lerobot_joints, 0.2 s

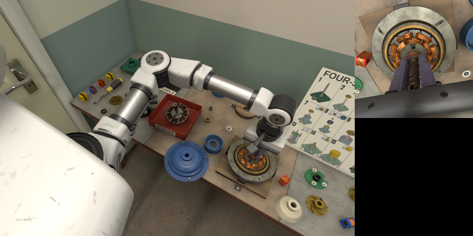R joints -13 101 90 104 80 88 91, 626 -310 891, 1 0 -100, 2 100 0, 19. Torso joints 574. Base. Camera 199 -266 1499, 54 34 -77, 53 -85 -1
{"j1.pos": -13.4, "j2.pos": 100.6, "j3.pos": 90.0, "j4.pos": 103.6, "j5.pos": 79.9, "j6.pos": 87.8, "j7.pos": 91.0, "grip.pos": 17, "t1.pos": 574.3, "forward.pos": 0.0, "left.pos": 0.0, "turn_left.pos": 0.0}

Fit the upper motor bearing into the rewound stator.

{"j1.pos": -13.1, "j2.pos": 99.8, "j3.pos": 91.2, "j4.pos": 103.3, "j5.pos": 80.2, "j6.pos": 87.4, "j7.pos": 91.2, "grip.pos": 17, "t1.pos": 572.5, "forward.pos": 0.1, "left.pos": 0.1, "turn_left.pos": 0.0}
